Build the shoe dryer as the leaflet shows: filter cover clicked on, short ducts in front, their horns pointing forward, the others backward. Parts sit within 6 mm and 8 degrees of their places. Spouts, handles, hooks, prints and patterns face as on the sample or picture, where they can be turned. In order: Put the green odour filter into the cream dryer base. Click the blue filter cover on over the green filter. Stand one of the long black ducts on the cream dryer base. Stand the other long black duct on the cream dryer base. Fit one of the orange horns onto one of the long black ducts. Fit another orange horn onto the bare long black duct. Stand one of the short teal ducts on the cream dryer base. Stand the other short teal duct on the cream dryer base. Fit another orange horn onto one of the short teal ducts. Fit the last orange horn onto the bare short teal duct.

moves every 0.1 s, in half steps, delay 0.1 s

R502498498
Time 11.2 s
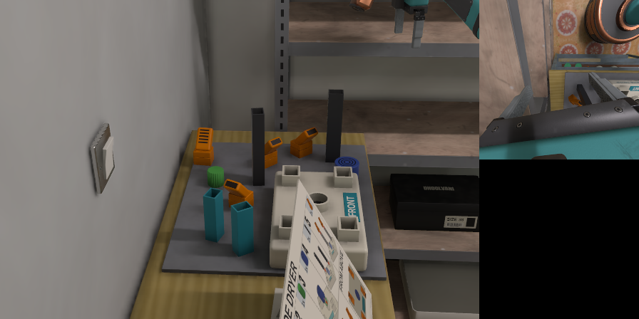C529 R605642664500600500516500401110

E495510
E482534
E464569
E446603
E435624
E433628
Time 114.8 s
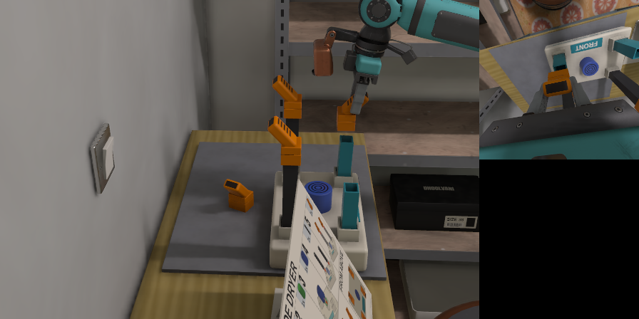C529 R561653583483599502492501400041

R502524498
R502516500
hold
hold
hold
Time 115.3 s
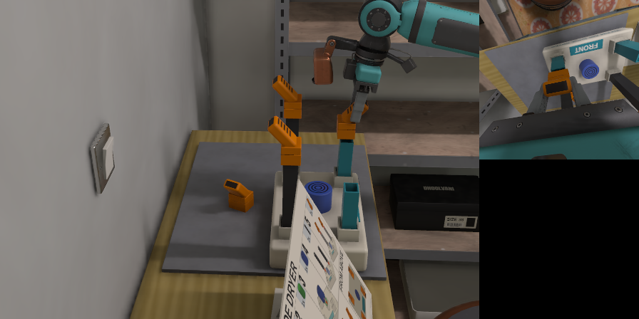C529 R560657583483599502492500400041

hold
hold
hold
R502498502
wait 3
R506502500
R508506499498498502500
R510512499498498504500
R508514499
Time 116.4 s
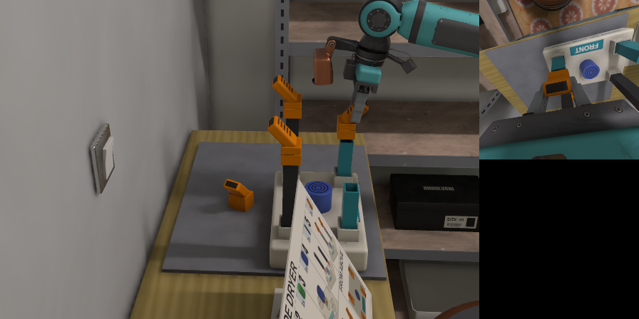C529 R561658583483599501492500400041

R504516500
R502516500
R500518500
R500520500500500498500
R498528500
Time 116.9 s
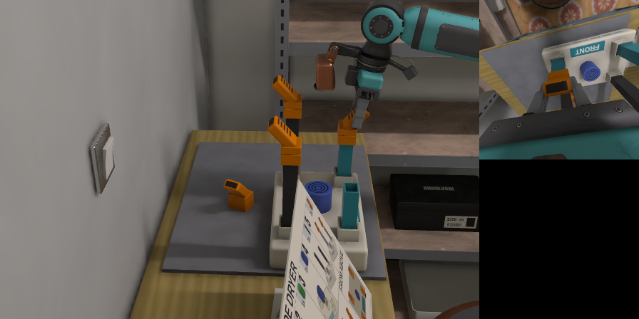C529 R561661583481598501493500400041

R496532500500500496500
R496536500
R496536500
R498528500
hold
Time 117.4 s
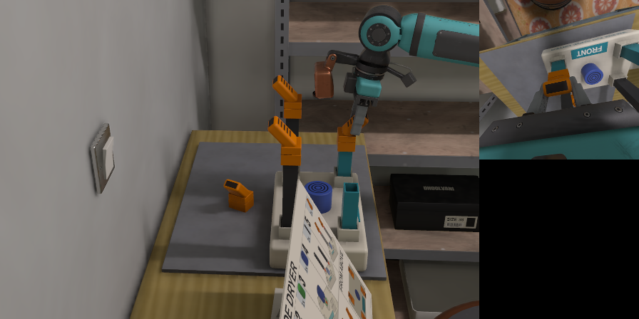C529 R561666583483598501493500400041

hold
hold
R500518500500500496527
hold
hold
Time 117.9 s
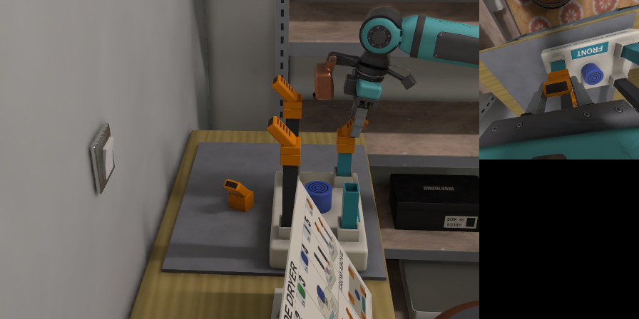C529 R561667583482598501493500400056

hold
R504482500500500502500
R504464500
R504438500500500504500
R504420500
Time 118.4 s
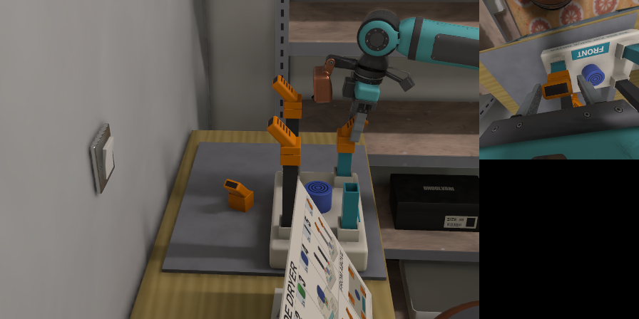C529 R561665583482598501493500400068

R497412492500498500500
R489416481500496498500
R471432460500490496500
R450448439499480492500
R428466425499470488500
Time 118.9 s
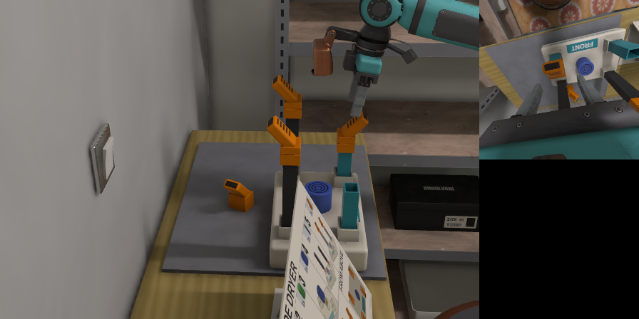C529 R559650580483598501495500400068

R408484424502460482500
R398498431503454480500
R390508443504450480500
R385514456503450480500
R382520468505450481500
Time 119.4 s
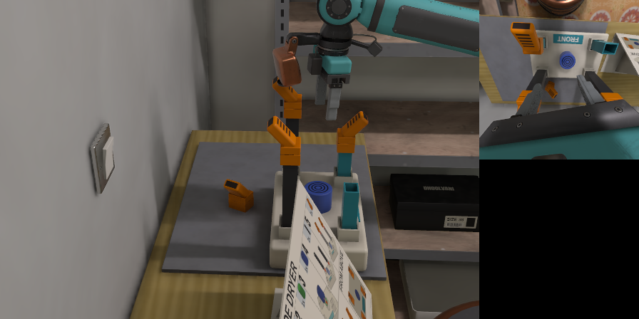C529 R538647565496600500526501404068

R381528479506450481500
R381534491509448482500
R386540506511450483500
R388546520512450484500
R396558534513450485500
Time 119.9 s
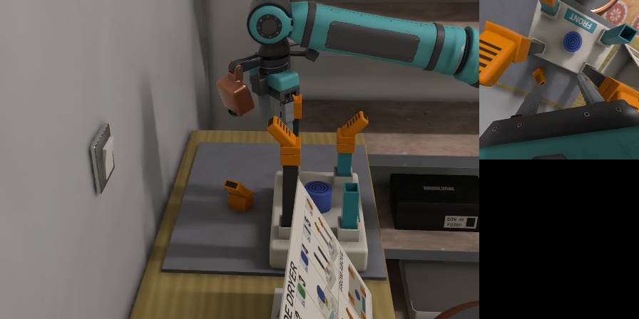C529 R515653562508600505557500418068

R405570547516450487500
R425584556514456488500
R449596563513464491500
R473600560509474495500
R495598548506484498500
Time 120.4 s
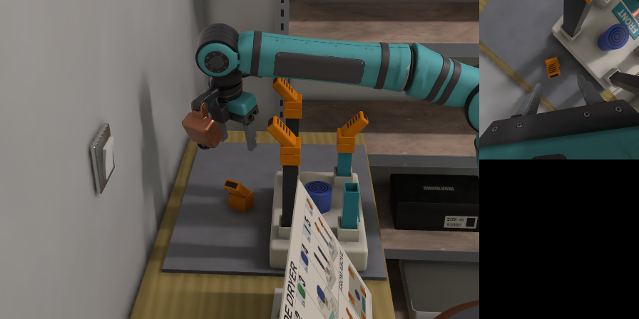C529 R495671573514597520582499443068

R507582532
R509560518
R506536506
R503516501
hold
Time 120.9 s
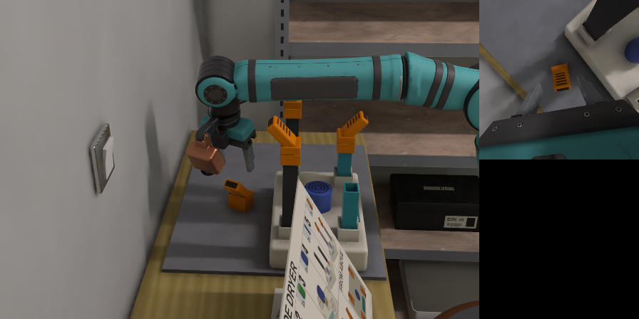C529 R495686578514597522585500447068

hold
hold
R502508499
R502522499
R503544498
R503562498
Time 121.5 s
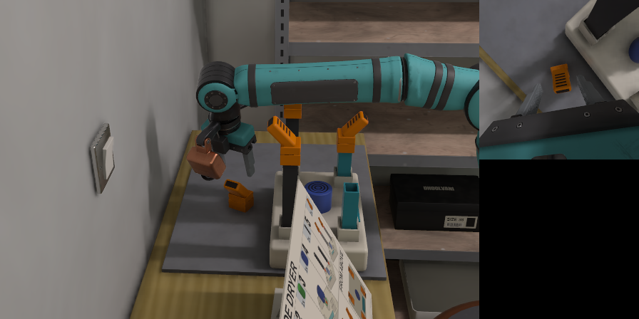C529 R495690578514597522585500447068

R503568498
R503562498
R502546499
R503532498
R502518499
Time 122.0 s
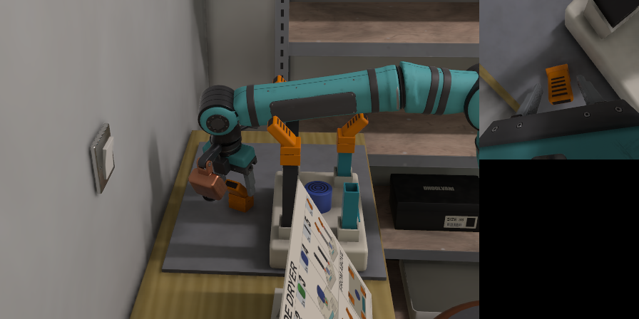C529 R495702578514597522585500447068

hold
hold
hold
R502496499500502500468
hold
hold
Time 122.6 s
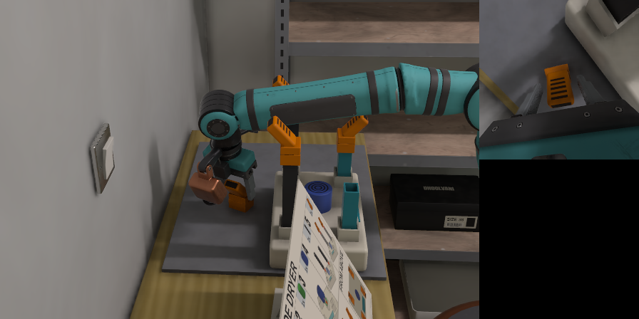C529 R495703578514597522585500447061

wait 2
R504498500500500500493
R503498501500500500504
hold
R502496499
hold
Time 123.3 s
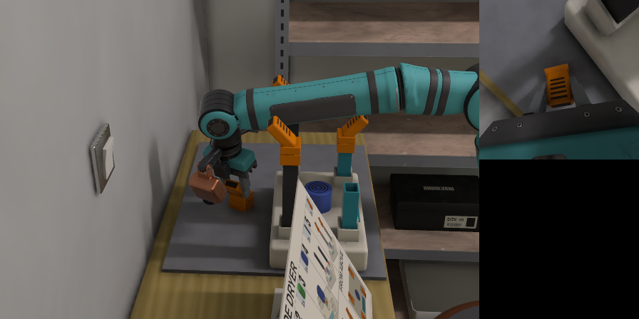C529 R495703578514597522585500447041

hold
hold
R502498499
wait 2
R502484499
R502468499
R502436499501496502500
R503408498501492502500
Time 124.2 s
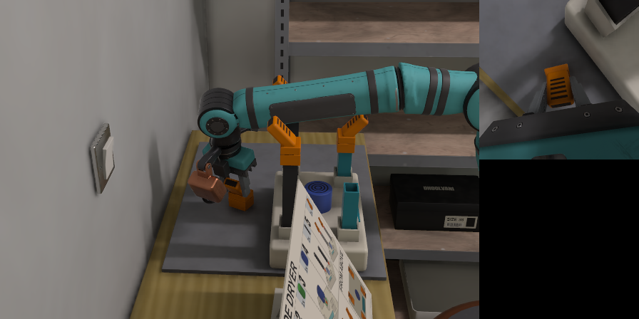C529 R495701578514597522585500447041

R505380497500482500500
R507366496500472500500
R507362496500458500500
R511364495500448500500
R514366492502442499500
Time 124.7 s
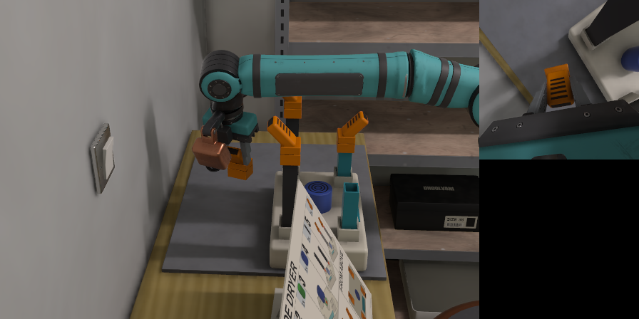C529 R496678578510597524592500460041

R517368488502438499500
R523370484502436500500
R529374479500434500500
R539378474500436500500
R548384466500436502500
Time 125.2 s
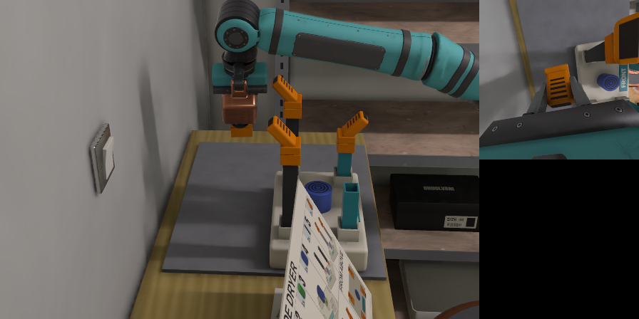C529 R499651575499597526600500504041

R561396456500436500500
R570408447500434500500
R583428437500434500500
R591448430500436500500
R600472424500436500500
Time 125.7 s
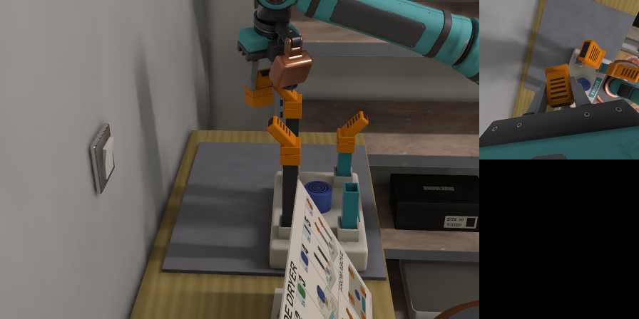C529 R513629565486597522584500554041

R603488421500436500500
R603506420499434502500
R601520421499434501500
R599532422497436500500
R598544424499436498500
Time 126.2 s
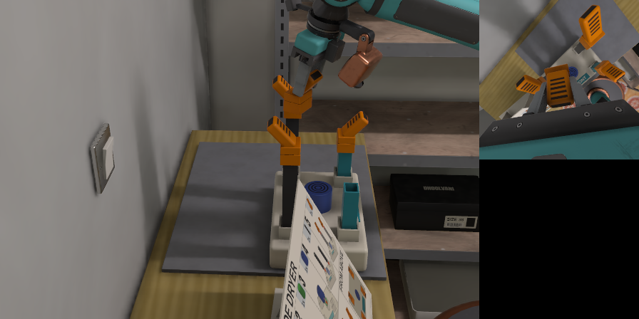C529 R534629548476596513549500587041

R595556427499442498500
R594570433500448500500
R579584443498460501500
R564594456498472500500
R540588472498484498500
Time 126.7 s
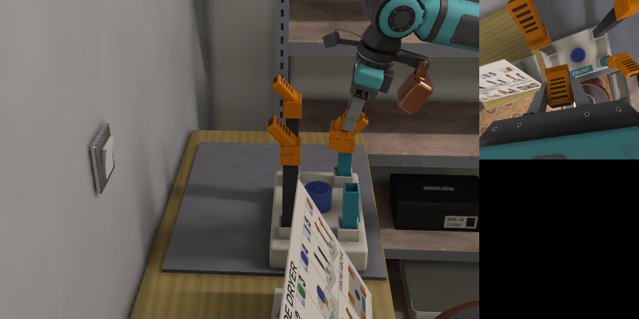C529 R552641535473596504515500599041

R523576485
R508554497
R504536500
R502516502
hold
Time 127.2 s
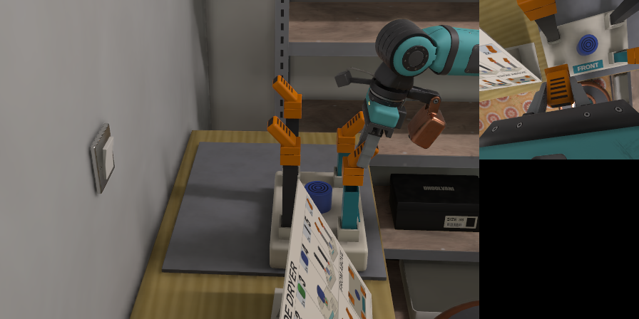C529 R556656531474596501508501600041

hold
R502498500
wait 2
R502502500
R502506500500498498500
R502512500
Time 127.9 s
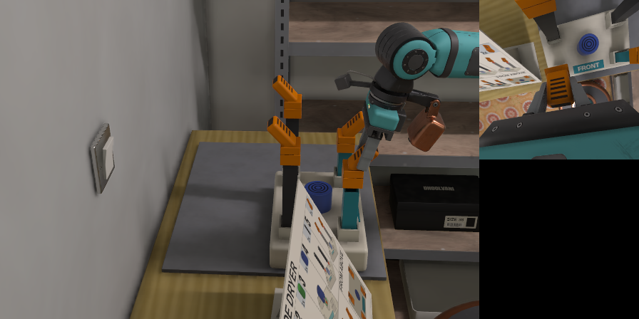C529 R557658531474597501508501600041

R502514502
R502514502
R502514502
R500518500
R500524500
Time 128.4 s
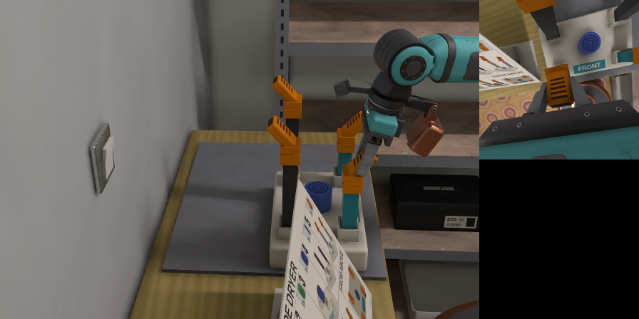C529 R557661531475597501507501600041

R502526500
R500532500502500498500
R500536498
R500540498
R500532500
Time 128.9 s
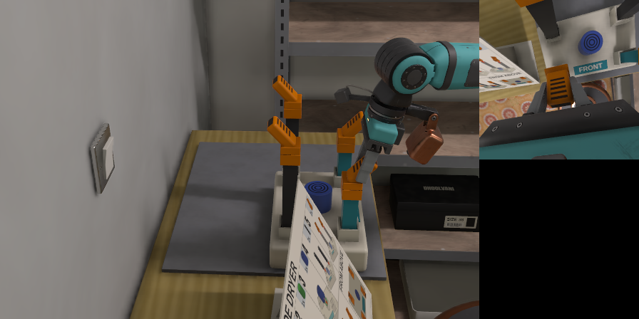C529 R556665531474596502508500600041

R500522500
hold
hold
R500518500500500496539
hold
hold
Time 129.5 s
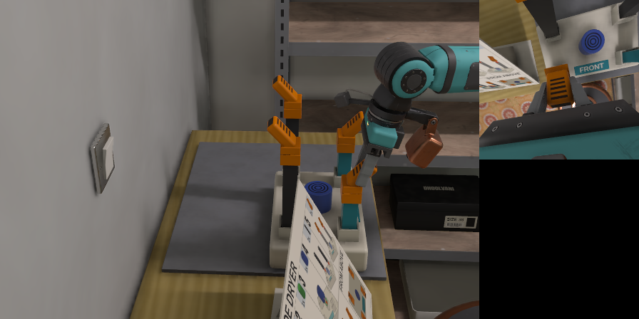C529 R556668531474597501508501600061

hold
hold
hold
R502484500
R504464500500500504500
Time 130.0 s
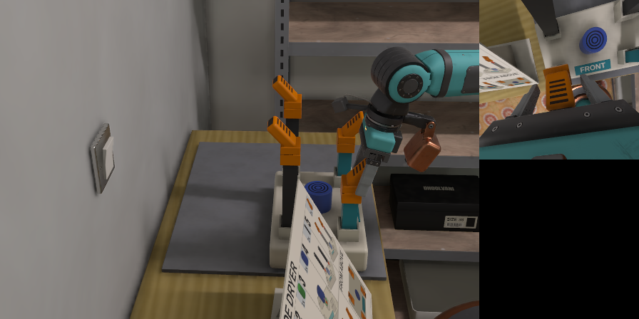C529 R556669531475597501508501600080

R506434500
R506406500
R512384499
R522370498
R534368497502500498500
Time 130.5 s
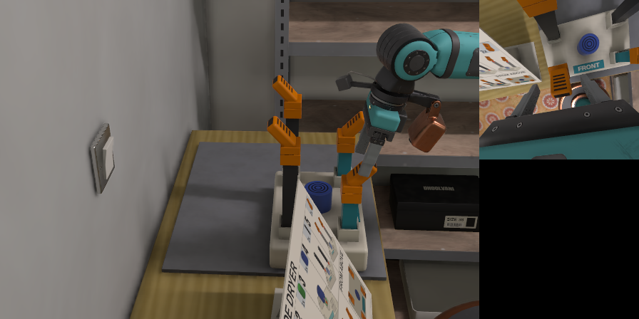C529 R557655531474596501508501600080

R540376499
R534400499
R526426500500500498500
R516454499
R508476499
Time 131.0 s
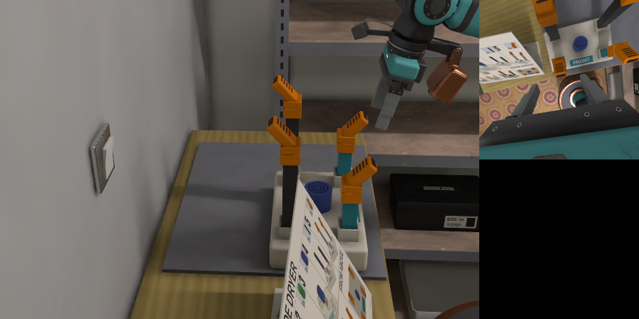C529 R563631530475597502508500600080

hold
hold
hold
hold
hold
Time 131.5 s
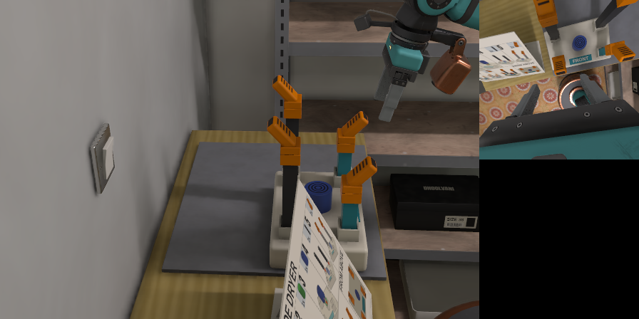C529 R564629530475597502508500600080

hold
hold
hold
hold
hold
